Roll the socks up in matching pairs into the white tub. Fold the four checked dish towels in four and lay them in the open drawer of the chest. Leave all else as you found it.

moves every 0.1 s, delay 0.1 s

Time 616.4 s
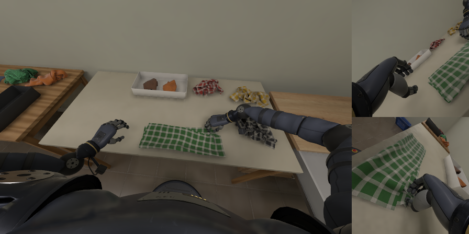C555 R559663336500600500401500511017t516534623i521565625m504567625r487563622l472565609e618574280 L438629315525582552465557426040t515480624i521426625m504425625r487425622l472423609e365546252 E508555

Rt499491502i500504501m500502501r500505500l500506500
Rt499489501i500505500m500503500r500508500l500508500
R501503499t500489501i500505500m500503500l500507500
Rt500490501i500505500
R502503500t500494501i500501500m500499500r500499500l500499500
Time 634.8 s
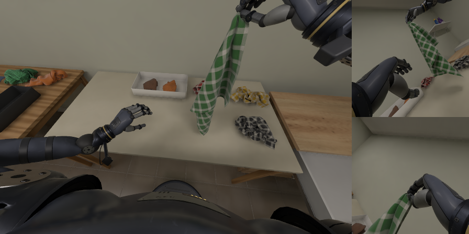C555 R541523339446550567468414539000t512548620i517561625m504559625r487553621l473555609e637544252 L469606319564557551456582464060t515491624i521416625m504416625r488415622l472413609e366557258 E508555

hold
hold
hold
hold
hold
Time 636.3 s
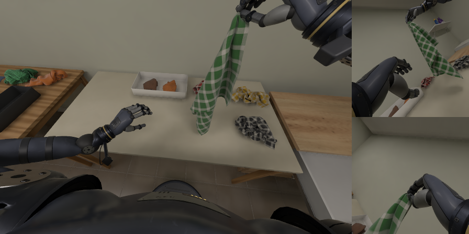C555 R542523339446550567468414539000t512548620i517561625m504559625r487553621l473555609e637544252 L469606319564557551456582464060t515491624i521416625m504416625r488415622l472413609e366557258 E508555

hold
hold
hold
hold
hold
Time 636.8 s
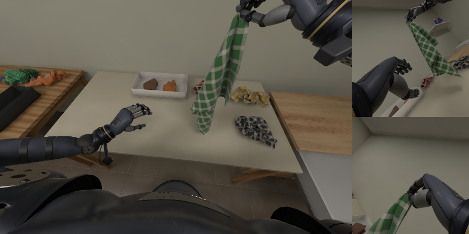C555 R542523339446550567468414539000t512548620i517561625m504559625r487553621l473555609e637544252 L469606319564557551456582464060t515491624i521416625m504416625r488415622l472413609e366557258 E508555

hold
hold
hold
hold
hold
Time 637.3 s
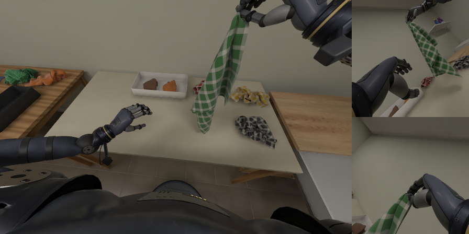C555 R542523339446550567468414539000t512548620i517561625m504559625r487553621l473555609e637544252 L469606319564557551456582464060t515491624i521416625m504416625r488415622l472413609e366557258 E508555

hold
hold
hold
hold
hold
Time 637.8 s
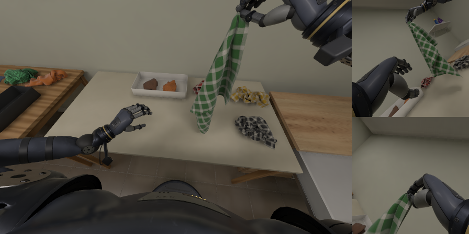C555 R542523339446550567468414539000t512548620i517561625m504559625r487553621l473555609e637544252 L469606319564557551456582464060t515491624i521416625m504416625r488415622l472413609e366557258 E508555

hold
hold
hold
hold
R499500501500501500500 L503499501499499498500
R498499503500502500500 L505497502497497496500t500499500i500501500m500501500
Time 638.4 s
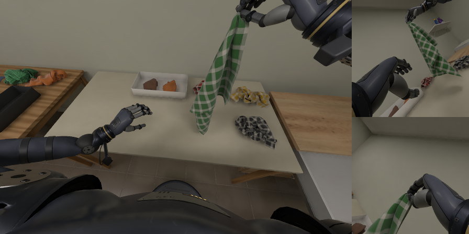C555 R542523339446550567468414539000t512548620i517561625m504559625r487553621l473555609e637544252 L469606319564557551456582464060t515491624i521416625m504416625r488415622l472413609e366557258 E508555

R498499504500502500500 L506497502496497495500
R499500504500503500500e498497504 L507497502496497495500r500501500l500501500
R498500503500503500500e499499504 L508496502497496495500
R498499503500503500500 L508496502497496495500
R498500503500503500500 L508496502496496495500
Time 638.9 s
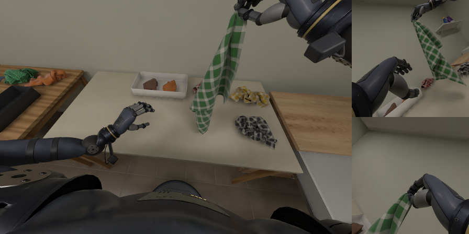C555 R541522341449550570470414541000t512548620i517561625m504559625r487553621l473555609e636543254 L473604320566554552466583456059t515490624i521416625m504417625r488416622l472414609e367561260 E508555

R498500504500503500500 L507496502496496494500t500498500i500501500r500501500l500501500
R497500504501503500500 L508496502496496494500t500499500m500501500
R497500505501503500500 L509496503496496494500t500499500
R497500505500504500500 L510496503495496493500
R497499505500504500500 L509495503495495493500t500499500i500501500r500501500e506512509
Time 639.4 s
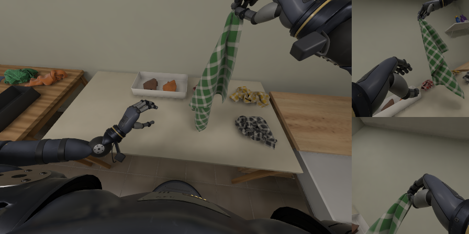C555 R539522344453550573472413542000t512548620i517561625m504559625r487553621l473555609e635545258 L477602322568551553479582447057t515489624i521417625m504417625r488417622l472415609e369567263 E508555

R497500505500504500500 L510495503495495493500m500501500e506513510
R497500505500504500500 L511495503495495492500r500501500l500501500e508516510
R497500506500504500500 L511495503494494492500t500495500i500503500m500502500
R497500506500504500500 L512494503494494491500t500499500i500500501m500501500r500501500l500501500
R497500506500505500500 L512494503494494491500t500495500i500503501m500502500
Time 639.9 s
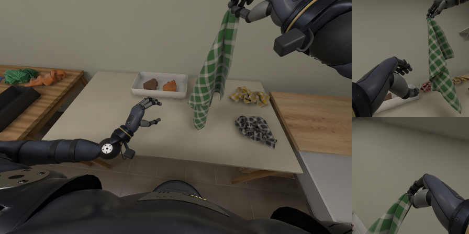C555 R538523347459550576476414544000t512548620i517561625m504559625r487553621l473555609e632545263 L483599324570546554497578438053t515486624i521419625m504419625r488418622l472416609e372575267 E508555

R496499506500505500500 L512494504494494491500t499500500i500501500m500501500r500502500l500501500
R496499507500505500500 L513494504493494491500
R496500507500505500500 L513494504493494491500t500501500m500501500l500501500
R496500507500505500500 L513493504494494491500
R497500507500505500500 L514493504494493490500r500501500l500501500
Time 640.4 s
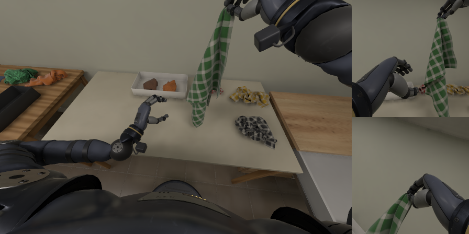C555 R536523350466550579480414546000t512548620i517561625m504559625r487553621l473555609e629545270 L490596326571541557517569429050t515486624i521420625m504420625r488420622l472418609e380587273 E508555

R497500507500505500500 L514494504493493490500i500501500m500501500
R496500507500505500500 L514494504493493490500t500499500r500502500l500501500
R496499507500505500500 L514493504493494491500t500495500i500503500m500502500e525522512
R496499507500505500500 L513493503493494491500t500498500i500502500l500501500e527520512
R496500507501505500500 L513493503494494491500t500495500i500503500m500502500l500501500e528520510
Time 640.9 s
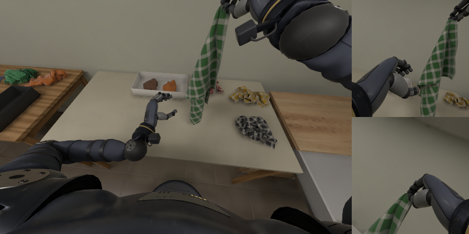C555 R534522355474551582484414548000t512548620i517561625m504559625r487553621l473555609e624544277 L498592329571535561539552424045t515483624i521423625m504422625r488421622l472419609e395603280 E508555

R496500506501505500500 L513494504494494491500t500499500i500501500m500501500r500501500l500502500e529520507
R497500506500504500500 L513494504494494491500t500501500l500501500e530519506
R497500506500504500500 L512495503494494491500t500502500l500501500e530517506
R496500506500504500500 L512495503494494492500
R496500506500504500500 L511494503494494492500m500501500r500501500l500501500
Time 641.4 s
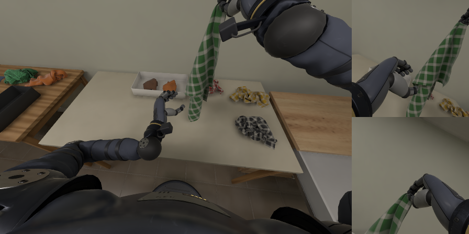C555 R533523359481550584488413549000t512548620i517561625m504559625r487553621l473555609e619544283 L505588331569530565555536425045t515483624i521424625m504423625r488422622l472421609e411612284 E508555

R497499506500504500500 L511494503495495492500
R497499505500504500500 L510495503495495493500t500499500
R497500504500504500500 L510496503495495493500i500501500
R497500505500504500500 L510496502495496494500i500501500r500501500l500501500
R497500505500503500500 L509496502496496494500t500495500i500503500m500502500
